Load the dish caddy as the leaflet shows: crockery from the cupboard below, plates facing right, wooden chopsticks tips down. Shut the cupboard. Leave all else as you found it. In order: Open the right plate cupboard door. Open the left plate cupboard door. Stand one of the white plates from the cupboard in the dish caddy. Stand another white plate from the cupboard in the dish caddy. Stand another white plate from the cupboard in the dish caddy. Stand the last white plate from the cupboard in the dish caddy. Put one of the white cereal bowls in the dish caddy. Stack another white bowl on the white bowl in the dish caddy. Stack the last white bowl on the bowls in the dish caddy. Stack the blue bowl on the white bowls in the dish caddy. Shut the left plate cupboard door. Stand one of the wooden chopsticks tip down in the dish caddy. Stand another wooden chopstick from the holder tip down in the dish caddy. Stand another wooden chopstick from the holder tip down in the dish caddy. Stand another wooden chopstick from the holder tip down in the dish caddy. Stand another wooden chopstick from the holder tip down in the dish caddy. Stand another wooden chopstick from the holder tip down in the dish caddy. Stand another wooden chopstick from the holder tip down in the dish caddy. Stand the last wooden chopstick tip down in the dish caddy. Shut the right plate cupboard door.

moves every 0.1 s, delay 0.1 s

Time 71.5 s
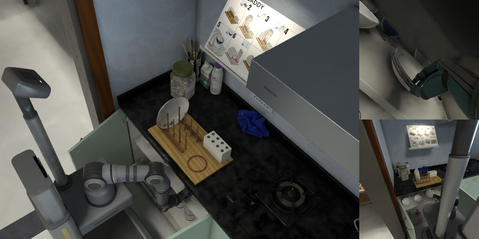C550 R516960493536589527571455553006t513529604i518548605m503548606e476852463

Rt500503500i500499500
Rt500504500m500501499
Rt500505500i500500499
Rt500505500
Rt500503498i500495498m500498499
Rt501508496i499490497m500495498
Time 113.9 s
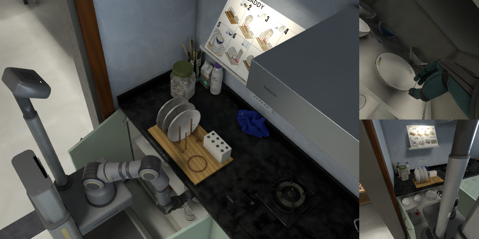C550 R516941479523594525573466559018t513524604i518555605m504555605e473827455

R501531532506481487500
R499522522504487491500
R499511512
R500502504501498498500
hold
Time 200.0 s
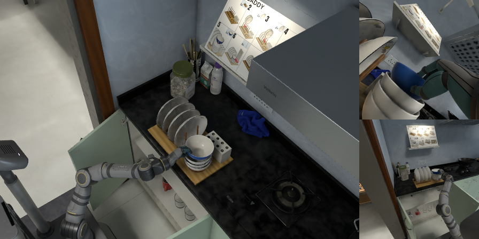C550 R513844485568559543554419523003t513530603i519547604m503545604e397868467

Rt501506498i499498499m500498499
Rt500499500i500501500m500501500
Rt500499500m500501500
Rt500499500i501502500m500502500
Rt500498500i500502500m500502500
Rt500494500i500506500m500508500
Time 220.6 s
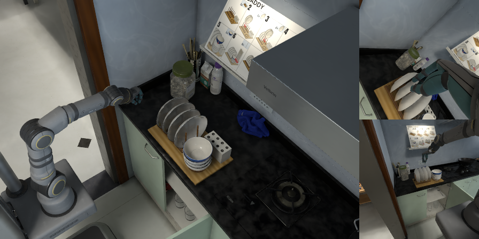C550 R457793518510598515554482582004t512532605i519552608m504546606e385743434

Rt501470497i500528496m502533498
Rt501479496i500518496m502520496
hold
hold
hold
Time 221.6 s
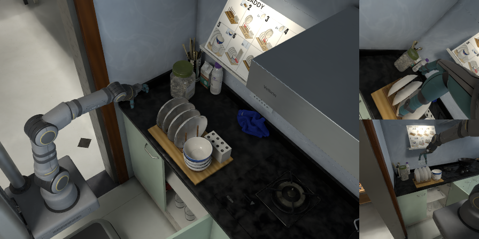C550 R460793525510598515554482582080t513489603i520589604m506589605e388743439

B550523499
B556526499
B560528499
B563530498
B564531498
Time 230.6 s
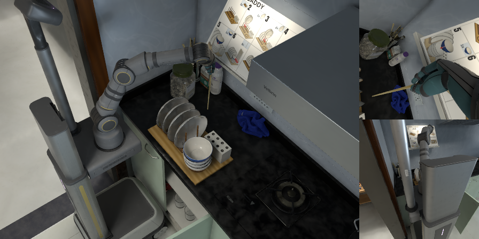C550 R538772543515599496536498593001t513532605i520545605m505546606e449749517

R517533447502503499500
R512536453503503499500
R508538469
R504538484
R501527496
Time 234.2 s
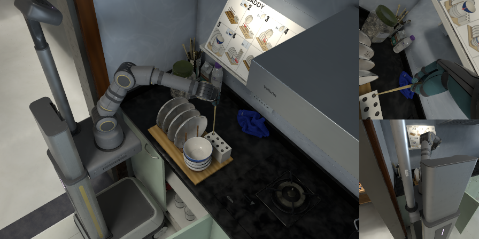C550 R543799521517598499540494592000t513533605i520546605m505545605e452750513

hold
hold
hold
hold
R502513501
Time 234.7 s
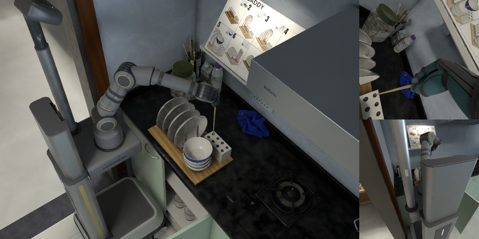C550 R543800521517598499540494592000t513533605i520546605m505545605e452750513

R503527502
R504539503
R504540502
R503535501
R501527501
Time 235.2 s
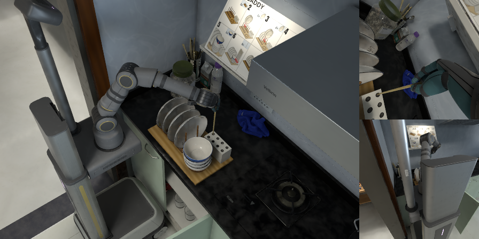C550 R545811522517598499540494592000t513533605i520546605m505545605e454751514

R501516500t500501500
R500507500t500499500i500501500m500501500
Rt500498500i500502500m500502500
Rt500497500i500503500m500503500
Rt500497500i500503500m500503500
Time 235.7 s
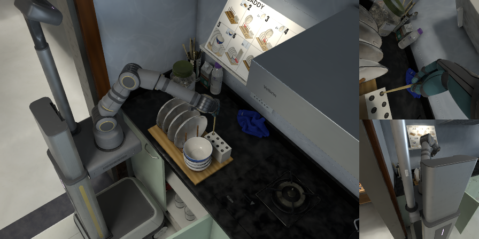C550 R545818522517598499540494592002t513532605i520547605m505546605e456752514

Rt500495500i500504500m500505500
hold
Ri500502501
Rt500499500
R500498500
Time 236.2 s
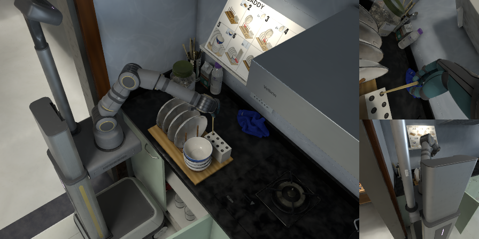C550 R545818522517598499540494592012t513526605i520551605m505552605e456752514

R500485501500501501500
R497471503
R486463513499505501500
R474463525499508502500
R464467535499511502500
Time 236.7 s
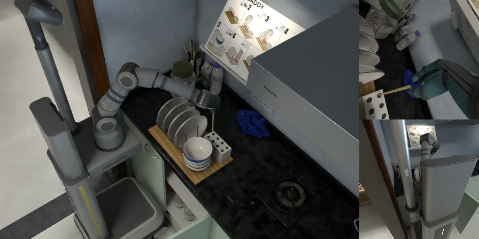C550 R544811523517599499541494591013t513526605i520552606m505552605e453750514

R460470539500511502500
R461475540501511500500
R464479540502510499500
R467483541502508498500
R471486541501507498500
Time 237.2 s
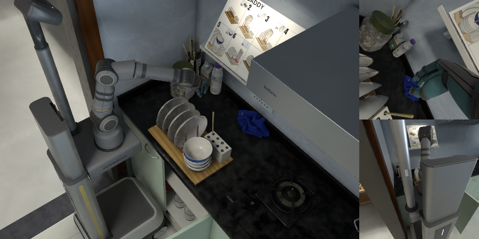C550 R528799539515599496555495583013t513526605i520552606m505552605e432743509

R474489541500506497500
R476491541500506497500
R478493542500505496500
R480494543500504495500
R483496544500503495500
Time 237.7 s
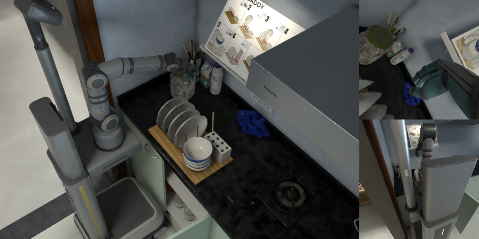C550 R516794556519598495563491578013t513526605i520552606m505552605e422742504

R485498545500503495500
R488500547501503495500
R490502548502503496500
R493504550503503497500
R496506552505503497500
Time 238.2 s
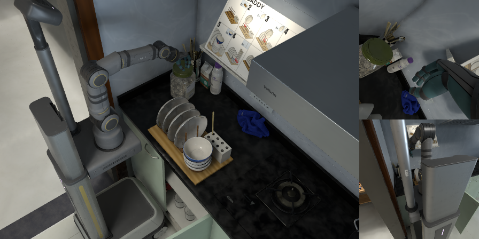C550 R510793573526596494565487575013t513526605i520552606m505552605e422742507

R501509554506503498500
R505512557508503498500
R510516559509504499500
R513519559510504499500
R516523559511503499500
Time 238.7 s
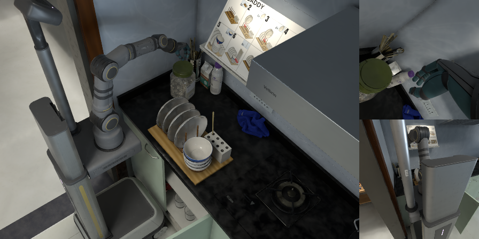C550 R510797598529596501568479570013t513526605i520552606m505552605e431744518

R518525558512502499500
R520527557514501499500
R519526554515500499500
R514519538511499499500
hold
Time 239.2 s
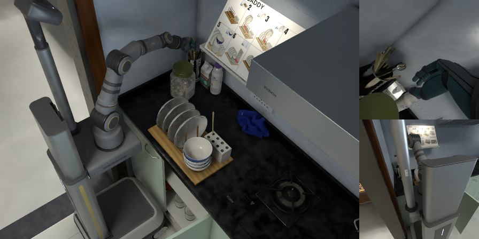C550 R517807623530594516570467563013t513526605i520552606m505552605e442752536

hold
R502499499501500499500
hold
hold
hold
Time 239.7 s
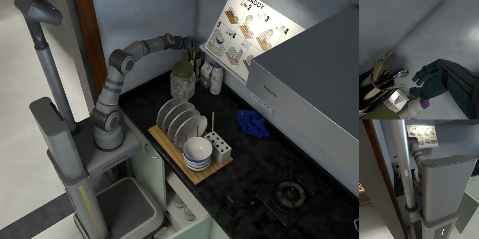C550 R519810629530593521570463562013t513526605i520552606m505552605e443755540

R508510506501500500500
R514520511
R515527514
R511526512
R505521509
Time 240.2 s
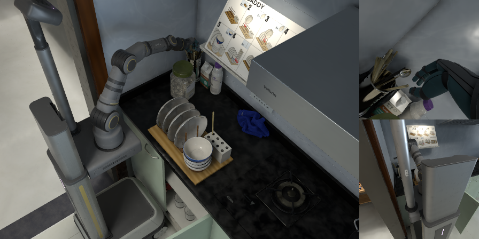C550 R522815632530593522570463561013t513526605i520552606m505552605e445759544

R503516506
R502509503
R501504501
hold
Rt500504500i500496500m500497500
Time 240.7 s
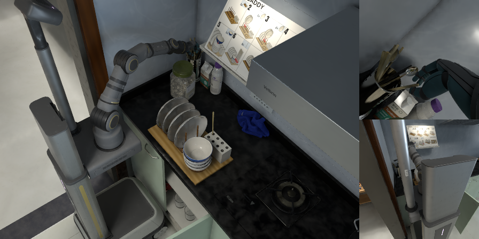C550 R523821634530593522569463561013t513526605i520552606m505552605e446763548

Rt500506500i500494500m500495500
Ri500494500m500495500
Rt500505500i500494500m500495500
R500498499t500505500i500495500m500495500
R500487495t500505500m500495500
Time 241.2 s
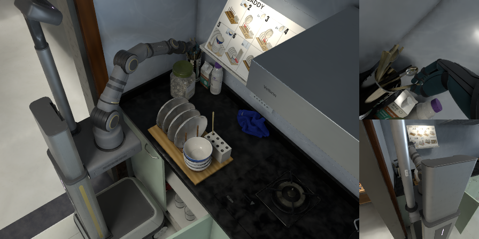C550 R523821634530593522569463561002t513532605i520546606m505547606e446763548

R499474490t500501499i499498499m500499499
R498457483
R496446479i500501500
R496438476t500502499
R495435476500500499500
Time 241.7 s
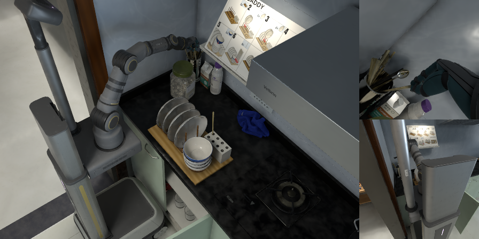C550 R523810630531593522570462561000t513532605i519540605m506546605e446757541

R491434481500501497500
R486435488499502495500
R481435495499503493500
R477435500498504491500
R475435503499504490500
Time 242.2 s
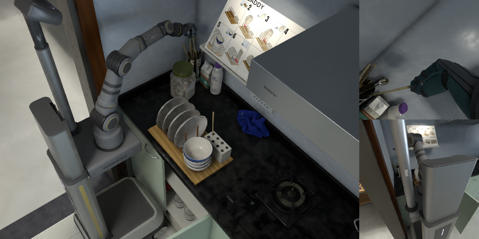C550 R519785623534591522569460560000t513532605i519540605m506546605e441749531

R476438504499504490500
R484456502499503493500
R492476501
hold
hold
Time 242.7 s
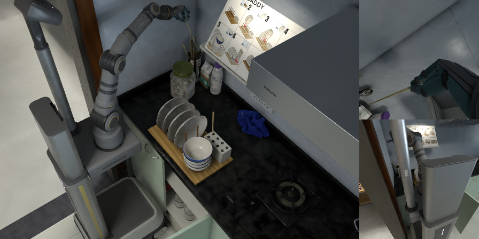C550 R510761624547587518566452558000t513532605i519540605m506546605e436748531

R501500499
hold
R503498488498501501500
R508494467495504504500
R510491447492506508500
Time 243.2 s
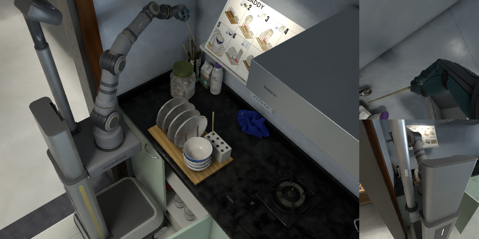C550 R510760624547587517566453558000t513532605i519540605m506546605e436748531

R510491436490506512500
R509493433491506515500
R510495433491505516500
R513496433493505516500
R517496433494504515500
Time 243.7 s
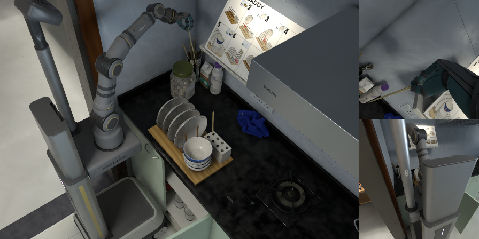C550 R513758602536593504576468557000t513532605i519540605m506546605e433745521

R521498434495503513500
R525501435495502512500
R528505436496502511500
R530511438498502511500
R532516440500502510500
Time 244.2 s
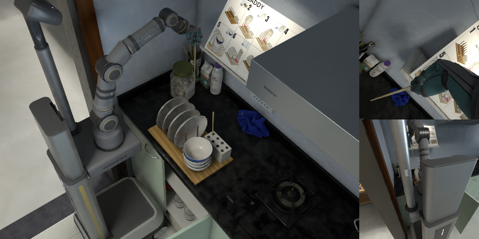C550 R522758571515599494583490555000t513532605i519540605m506546605e435744516

R533520441501501509500
R535524444501500507500
R537525446501500503500
R539526448501499499500
R540525449499498495500
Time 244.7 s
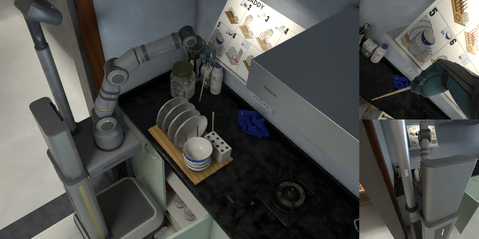C550 R535766547503600495584500554000t513532605i519540605m506546605e442746514

R538526448498497493500
R533528448496497492500
R523532449497497493500
R509536453499497497500
R499540464500497500500
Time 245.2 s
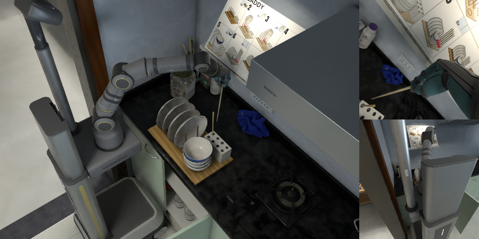C550 R550778525512599493582495557000t513532605i519540605m506546605e448748509

R496541479
R498535492
hold
R500509500
hold
